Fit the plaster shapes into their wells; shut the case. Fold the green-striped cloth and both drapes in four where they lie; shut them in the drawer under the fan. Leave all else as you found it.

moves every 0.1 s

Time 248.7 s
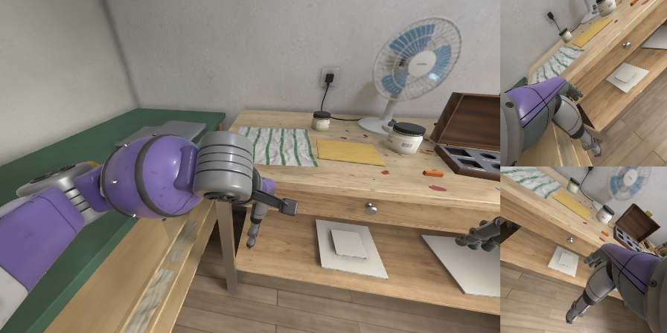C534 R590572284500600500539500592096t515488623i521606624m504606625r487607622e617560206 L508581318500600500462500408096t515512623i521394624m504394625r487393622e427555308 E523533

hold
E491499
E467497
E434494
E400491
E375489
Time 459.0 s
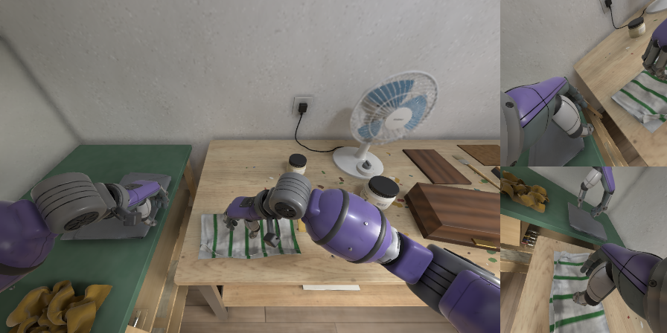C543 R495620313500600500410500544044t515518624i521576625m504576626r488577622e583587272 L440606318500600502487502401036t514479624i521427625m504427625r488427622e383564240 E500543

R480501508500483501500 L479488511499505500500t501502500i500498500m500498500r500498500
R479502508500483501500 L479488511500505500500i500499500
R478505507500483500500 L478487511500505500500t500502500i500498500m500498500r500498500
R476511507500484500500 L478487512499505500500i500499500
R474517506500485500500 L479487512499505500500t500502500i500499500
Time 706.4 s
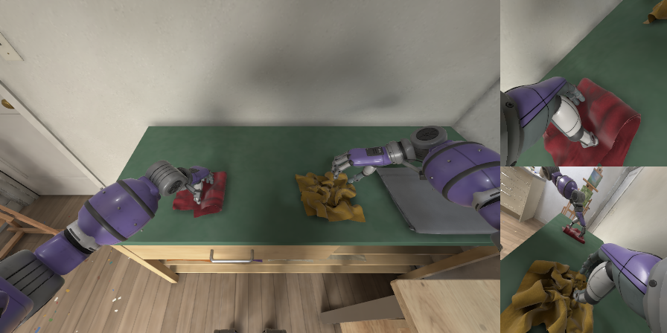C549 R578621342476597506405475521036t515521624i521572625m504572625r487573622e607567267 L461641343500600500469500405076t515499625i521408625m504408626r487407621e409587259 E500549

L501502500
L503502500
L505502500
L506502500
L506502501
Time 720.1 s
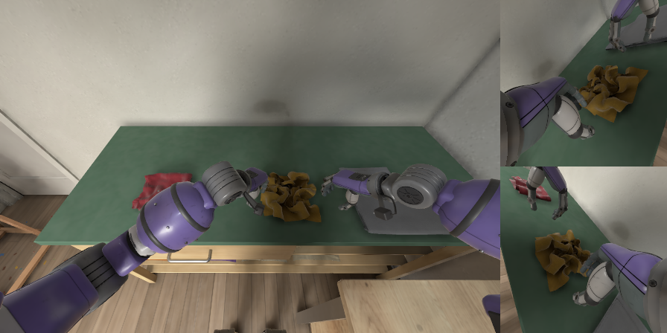C549 R566623323497600504444495582043t515518624i521576625m504576625r487576622e622557243 L507624326503600504448505415043t515482625i521424626m504424626r487423621e430595265 E500549

R500501500501497502500
R500502500502494504500i500499500
R501503501503490506500
R501504501504488507500t500501500r500499500
R501504502505487507500m500499500
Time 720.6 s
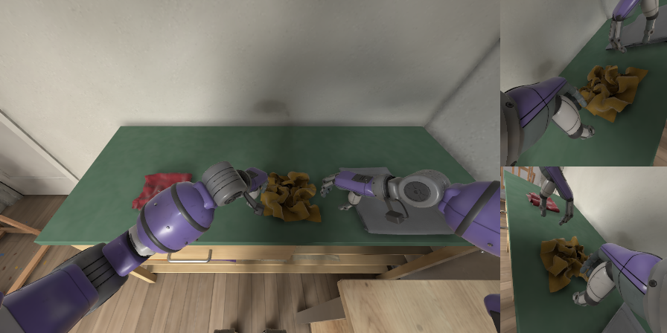C549 R566625324488599508433486572043t515518624i521575625m504576625r487576622e622555243 L507624326503600504448505415043t515482625i521424626m504424626r487423621e430595265 E500549

R500505501505487507500m501500500
R500505501505487508500t500505500i500497500m500498500
R500505501505487508500t500501500i500499500r500499500
R500504502505486508500t500504500i500497500e493516502
R500504502505486507500t500499500i500499500
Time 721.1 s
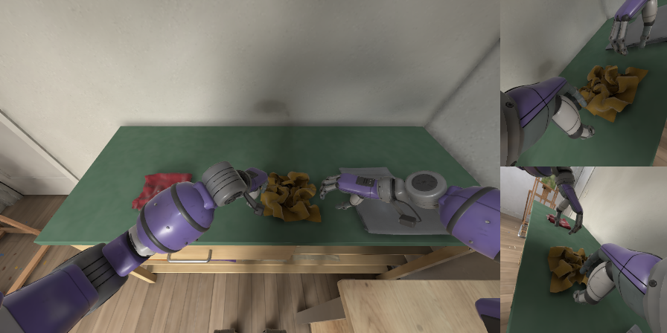C549 R565627324472595512420470552037t515521624i521573625m504574625r487575622e620562243 L507624326503600504448505415043t515482625i521424626m504424626r487423621e430595265 E500549

R500504502505487507500i499500500
R500505501505487507500t500499500m500499500r500499500
R501505502505487508500
R500505502505486508500m501500500r500499500
R500506502505487507500t500501500i501499500m500499500r500499500
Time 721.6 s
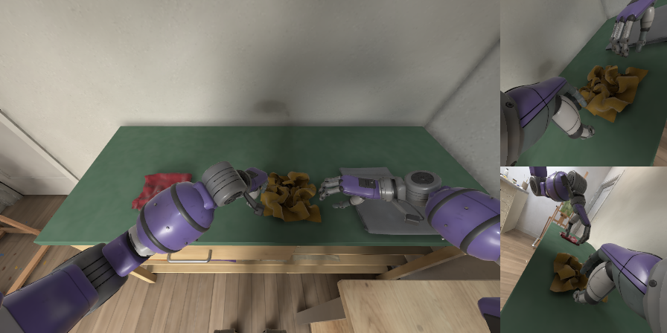C549 R565630325456589511416454528038t515520624i520573625m504573625r487574622e613572247 L507623326503600504448505415043t515482625i521424626m504424626r487423621e430595265 E500549

R499507502505488506500
R498509501503490505500
R497510501502493504500
R497511501501496502500
R497511500
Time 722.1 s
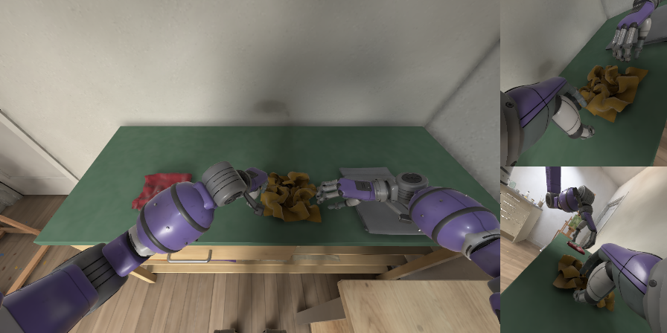C549 R563634325448585509416447515036t515521624i521572625m504572625r487573622e606578255 L507623326503600504448505415043t515482625i521424626m504424626r487423621e430595265 E500549

R497509500
R497508500
R496508500
R494509500
R492508500
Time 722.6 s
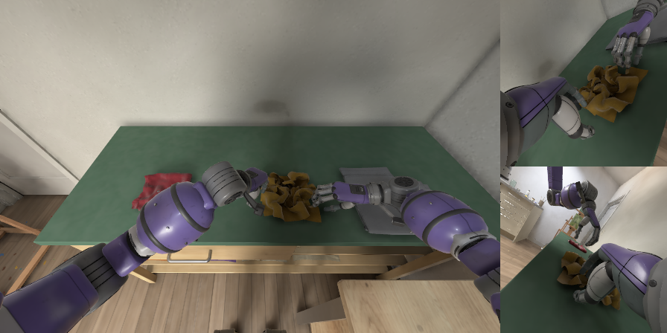C549 R561639325448585509416447515036t515521624i521572625m504572625r487573622e603580256 L507623326503600504448505415043t515482625i521424626m504424626r487423621e430595265 E500549

R490505500
R488502500
R486500500
R486500499
R487500498e501499498
